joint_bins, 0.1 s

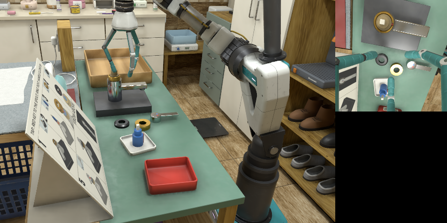R joints 139 40 -91 110 124 -100 -93, 537 -117 181, 0 1 -100, -97 23 0, 64, tips 0 -38 199, 33 19 199, -33 19 199. Torso joints 181. Base. Camera 597 908 585, -18 -86 -48, -98 18 5

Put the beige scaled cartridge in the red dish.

130 132 123 122 126 127 129 93 128 128 128 128 128 128 128 128 128 128 128 128 128
